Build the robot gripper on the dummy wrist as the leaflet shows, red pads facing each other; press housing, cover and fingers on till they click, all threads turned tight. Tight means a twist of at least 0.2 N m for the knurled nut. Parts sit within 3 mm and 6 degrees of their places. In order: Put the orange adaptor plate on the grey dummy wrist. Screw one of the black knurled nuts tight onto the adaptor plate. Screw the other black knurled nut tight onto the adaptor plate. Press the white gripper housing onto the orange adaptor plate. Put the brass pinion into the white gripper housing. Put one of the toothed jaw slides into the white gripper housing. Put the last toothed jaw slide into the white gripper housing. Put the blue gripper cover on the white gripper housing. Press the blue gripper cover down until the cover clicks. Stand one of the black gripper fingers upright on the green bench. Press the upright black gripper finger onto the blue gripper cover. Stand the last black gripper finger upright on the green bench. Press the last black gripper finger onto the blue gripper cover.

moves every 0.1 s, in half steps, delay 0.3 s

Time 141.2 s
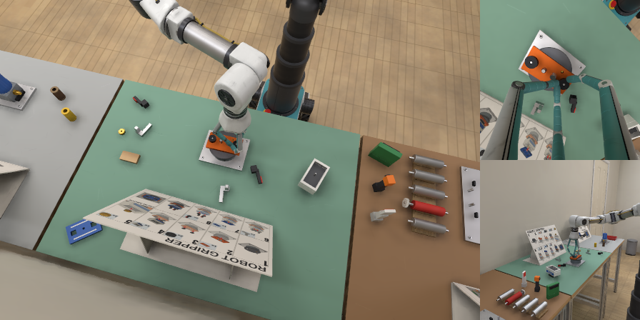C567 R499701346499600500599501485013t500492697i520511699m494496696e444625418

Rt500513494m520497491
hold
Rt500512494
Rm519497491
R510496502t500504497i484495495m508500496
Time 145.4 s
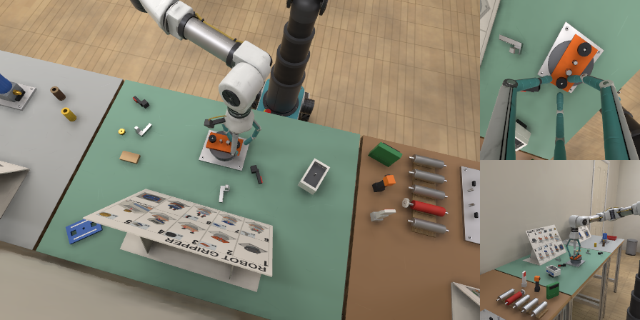C567 R502701346500600500522500597038t500474700i522513699m478513699e444619416

R502498499498510501500t500505500i496498500m504498500
R502498499500512500500t500505500i500499500m504498500
R503498501500518500500t500505500m504497500
R503498501500528500500t500505500m504497500
R503498501500548500500t500505500m504497500
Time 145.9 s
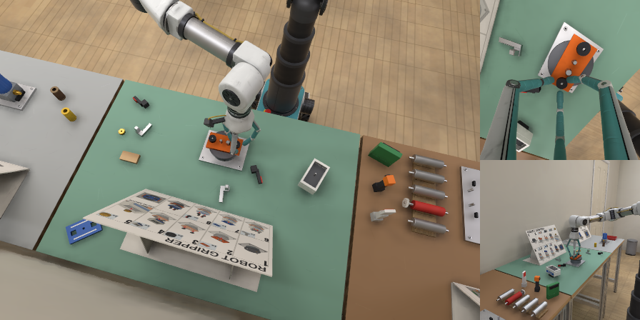C567 R502701346500600500527500596029t500481700i519511700m482510699e444619416

R500496500500566500500t500505500i499500500m504498500
R501498502500580500500t500500499m504498500
R499498503500586500500t500499499m504498500
R500498504500588500500m504498500e500510504
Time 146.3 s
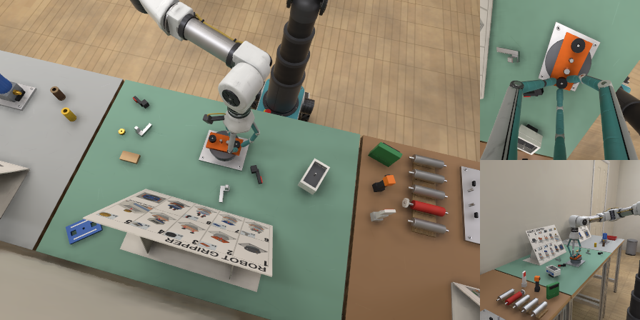C567 R502701346500600500549500587021t500486700i520511700m488507699e444620417

R499498503500588500500t500504499i495498498m504498498
R499498503501588502500t500513496i486492495m512492494
R500498504501582502500t500521492i477487491m520485489
R502498504500560500500t500524491i474485490m525480487
